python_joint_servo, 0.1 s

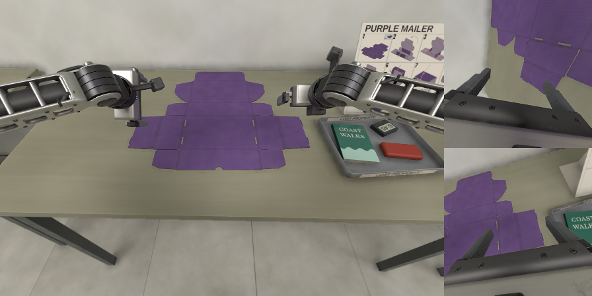R joints 71 49 -84 100 37 -60 65, 592 -222 157, 71 0 -70, 0 -100 0, 110. L joints 73 49 -86 100 37 -59 -25, 591 223 156, 71 0 -71, -71 0 -71, 110. Torso joints 466. Base. Head 0 50. Camera 117 0 515, 65 0 -76, 0 -100 0
right.servo_j([1.247, 0.854, -1.458, 1.753, 0.640, -1.043, 1.128])
right.gripper.move(0.110)
left.servo_j([1.272, 0.859, -1.493, 1.754, 0.647, -1.027, -0.432])
left.gripper.move(0.110)
torso.move(0.466)
base.move(0.000, 0.000, 0.000)
head.move(0.001, 0.869)

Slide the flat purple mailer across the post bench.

right.servo_j([1.244, 0.836, -1.458, 1.719, 0.641, -1.029, 1.118])
left.servo_j([1.268, 0.844, -1.494, 1.720, 0.650, -1.011, -0.443])
